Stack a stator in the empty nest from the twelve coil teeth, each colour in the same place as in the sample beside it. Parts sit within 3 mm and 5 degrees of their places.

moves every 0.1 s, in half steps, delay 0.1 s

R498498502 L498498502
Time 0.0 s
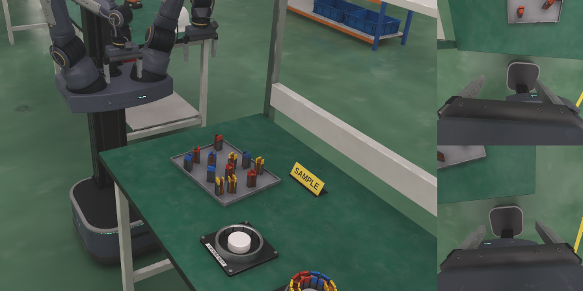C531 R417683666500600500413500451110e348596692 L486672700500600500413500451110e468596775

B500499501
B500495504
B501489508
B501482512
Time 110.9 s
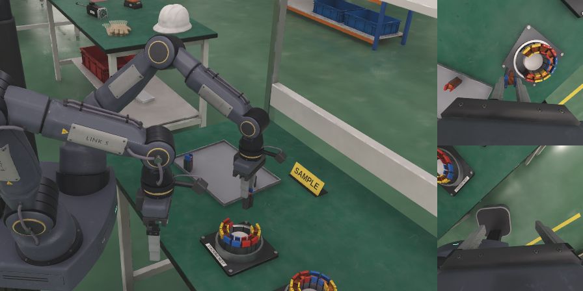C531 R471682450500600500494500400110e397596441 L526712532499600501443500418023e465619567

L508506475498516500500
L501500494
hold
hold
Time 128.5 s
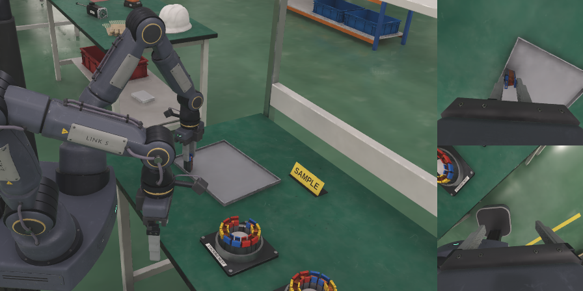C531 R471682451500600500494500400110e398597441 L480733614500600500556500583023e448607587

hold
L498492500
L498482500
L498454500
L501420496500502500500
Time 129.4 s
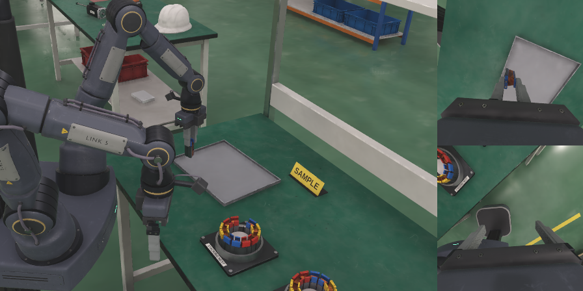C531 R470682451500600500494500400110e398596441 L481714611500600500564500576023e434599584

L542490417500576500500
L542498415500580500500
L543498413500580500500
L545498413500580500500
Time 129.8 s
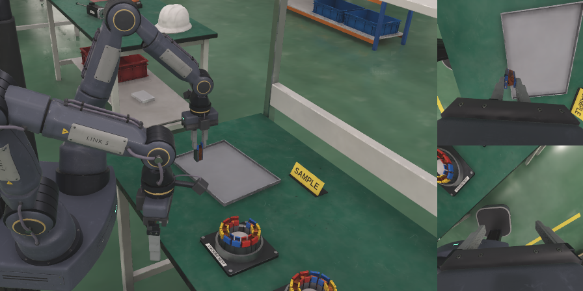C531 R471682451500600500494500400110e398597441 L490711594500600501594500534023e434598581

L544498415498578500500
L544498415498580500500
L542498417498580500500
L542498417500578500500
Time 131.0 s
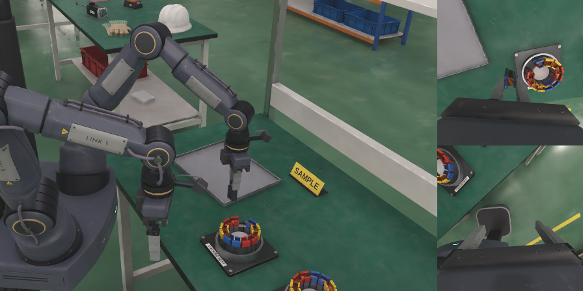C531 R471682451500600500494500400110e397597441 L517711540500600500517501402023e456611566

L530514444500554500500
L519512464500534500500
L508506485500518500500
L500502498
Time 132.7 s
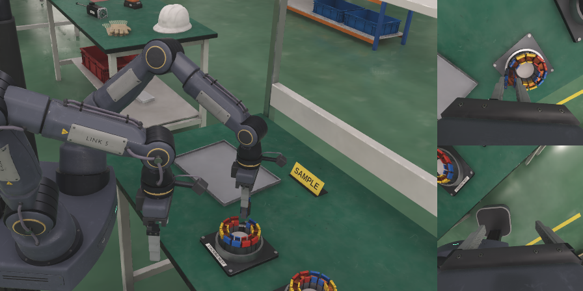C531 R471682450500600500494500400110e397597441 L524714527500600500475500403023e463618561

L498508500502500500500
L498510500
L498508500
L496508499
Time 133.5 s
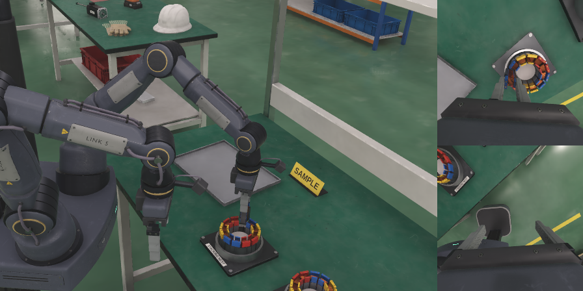C531 R471682450500600500494500400110e397597441 L524718526501600502475502403023e464620559

L496508499
L496508497502502498500
L496508497502502498500
L496508497
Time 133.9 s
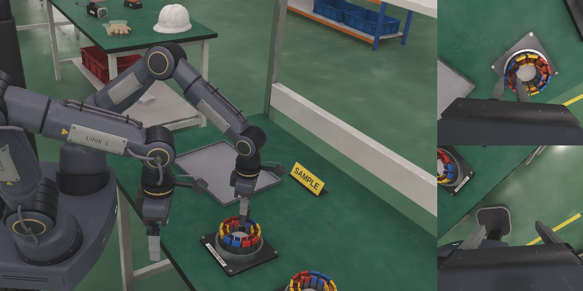C531 R471682450500600500494500400110e397597441 L523721526501600503475503403023e465621558

L498508498502500500500
L499508496502500498500
L497508495502500498500
L496508497502500498500
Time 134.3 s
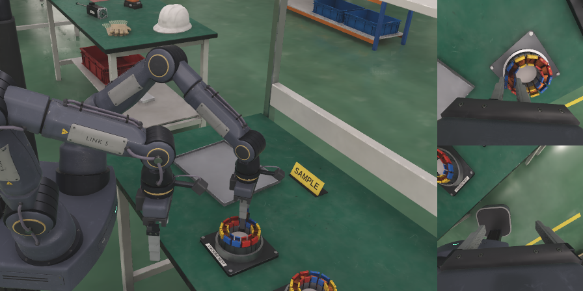C531 R471682450500600500494500400110e397597441 L523723525501600505474505404023e465622556

L498508500
L498510502502500500500
L500510502
L498510502
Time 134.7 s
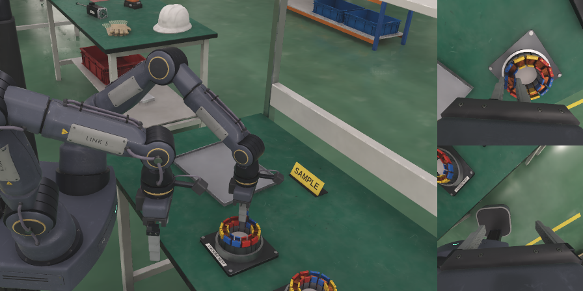C531 R471682450500600500494500400110e397597441 L523725525502600506474506404023e466623555

L498508502
L498508502
L500508502
L499508504496500499500
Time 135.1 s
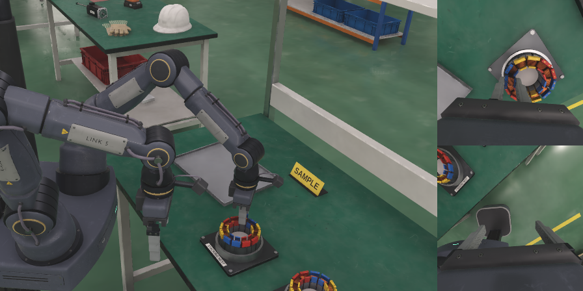C531 R471682450500600500494500400110e397597441 L523728525502600506474507404023e467624554

L499508504494498501500
L499508504494498501500
L499508504494500501500
L497510504494500501500
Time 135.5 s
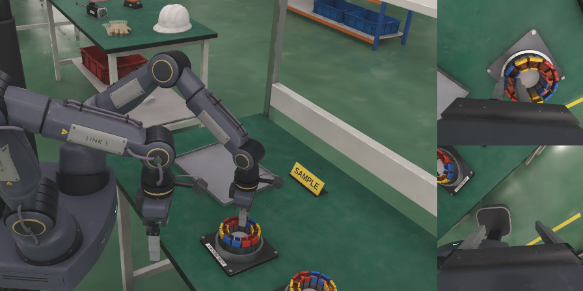C531 R471682450500600500494500400110e397597441 L523730525501600503475503403023e468625556

hold
hold
hold
L498502502500500500517
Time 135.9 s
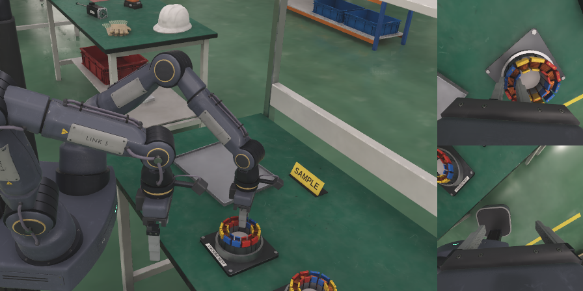C531 R471682450500600500494500400110e397596441 L523731525500600500475500403023e469626558

hold
hold
hold
hold
hold
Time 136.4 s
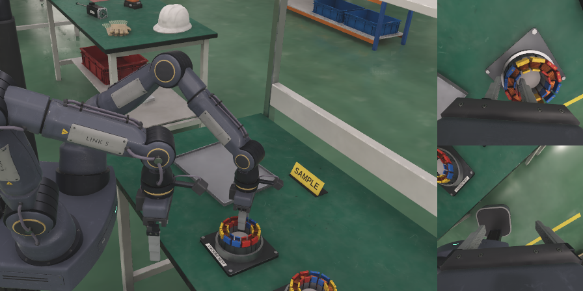C531 R471682450500600500494500400110e398597441 L523732526500600500475500403040e469626558

L498494500
L498482500
L500460502
L500426502
L497400510
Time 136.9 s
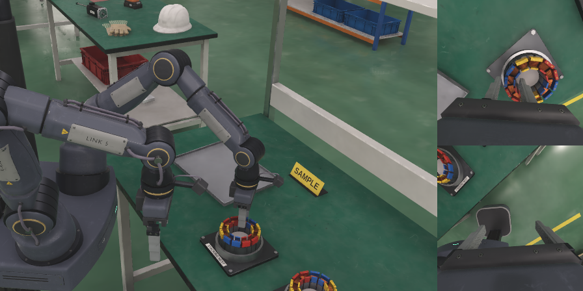C531 R471682450500600500494500400110e397597441 L523728526500600500475500403040e468624558

L492390529500494500500
L486408555500488502500
L480442582500482500500
L478470600500480500500
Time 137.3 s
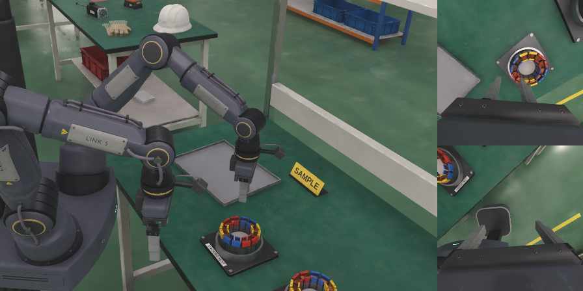C531 R470682450500600500494500400110e397597441 L522708531500600500479500402040e460615564

L476492598500480500500
L480496584500482500500
L484498554500488500500
L492500527500494500500
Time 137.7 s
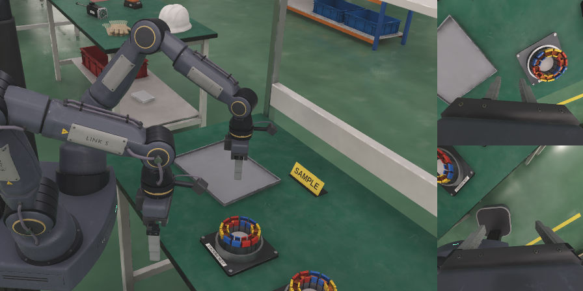C531 R471682451500600500494500400110e398597441 L518704550500600500493500400040e453609575

L497500510
hold
hold
hold
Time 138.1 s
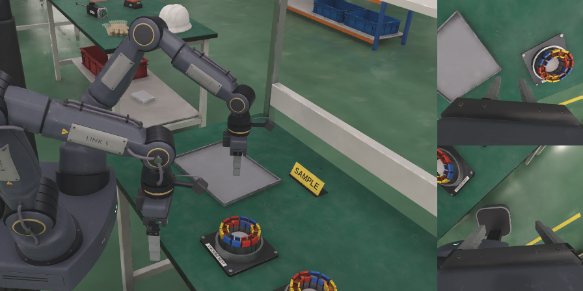C531 R471682451500600500494500400110e398597441 L518704554500600500496500400040e452608576

hold
hold
hold
hold
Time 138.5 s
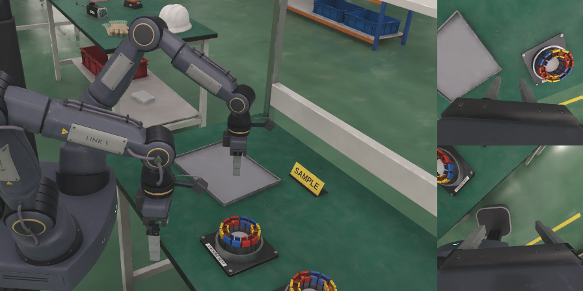C531 R471682451500600500494500400110e398597441 L518704554500600500496500400040e452608576

hold
hold
hold
hold
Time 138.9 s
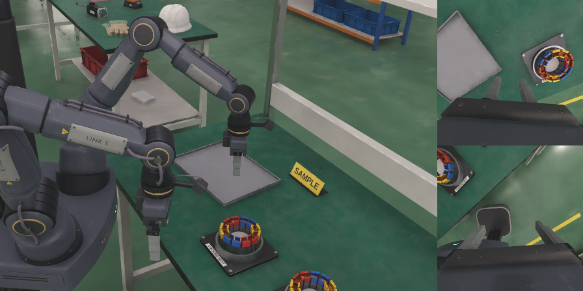C531 R471682451500600500494500400110e398597441 L518704554500600500496500400040e452608576

done
